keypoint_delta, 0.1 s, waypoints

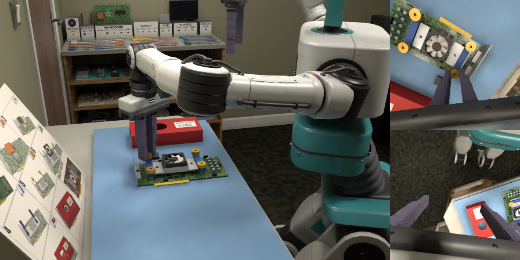R 123 267 1228, 0 100 0, -26 0 -97, 128. L -125 486 923, -1 100 1, -65 0 -76, 20. Base. Camera 1393, 0 41 91, 100 0 0

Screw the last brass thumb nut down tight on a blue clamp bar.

R500500500 L501501500506500505498500491 B500500500
